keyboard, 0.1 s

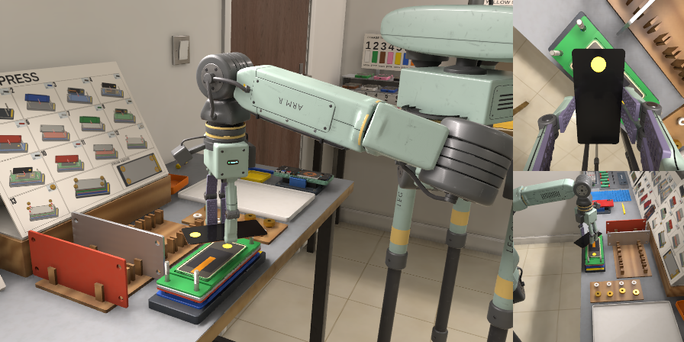R -43 337 752, 0 100 1, -33 -1 94, 61. Base. Camera 1306, 1 31 95, 100 -3 0

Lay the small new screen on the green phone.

> a1 r1 e11 x11
